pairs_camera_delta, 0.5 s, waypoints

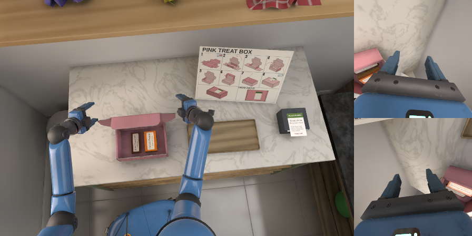R 14 -63 1192, -40 -34 85, 7 91 40, 67. L -379 -26 1182, 28 -41 87, -8 -91 -40, 68. Base. Camera 1292, 0 -31 -95

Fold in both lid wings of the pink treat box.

R: position x=+0 y=-2 z=+0 rotation rx=+0.3 ry=-0.1 rz=-0.3 | L: position x=+1 y=-1 z=+1 rotation rx=+0.2 ry=-0.1 rz=-0.3 grip=-3 | base forward=+0 left=+0 turn_left=+0.0
